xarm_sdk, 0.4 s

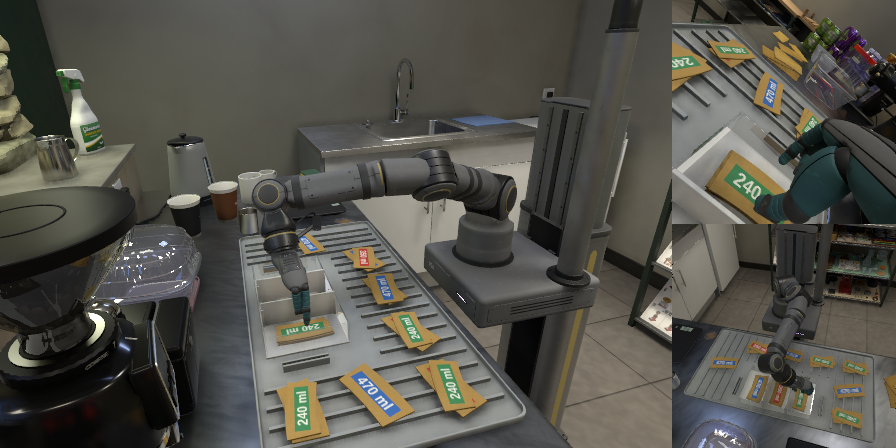R 554 202 59, -10 0 -99, 1 100 0, 25, tips 13 14 104, 13 65 106, 5 37 62. Base. Camera 632 835 509, -20 -89 -40, -97 24 -3
arm.set_servo_cartesian([553.5, 202.3, 58.7, 179.9, -6.0, 179.6])
arm.set_gripper_position(261)
arm.move_thumb(12.8, 13.5, 104.3)
arm.move_index(12.5, 65.2, 105.6)
arm.move_middle(5.3, 36.6, 62.1)
base.move(0.0, 0.0, 0.0)

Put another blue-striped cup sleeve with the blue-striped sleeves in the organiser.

arm.set_servo_cartesian([528.0, 259.0, 87.8, 177.5, -12.0, 156.1])
arm.set_gripper_position(338)
arm.move_thumb(12.8, 8.5, 104.3)
arm.move_index(12.5, 70.2, 105.6)
arm.move_middle(5.3, 36.7, 62.1)
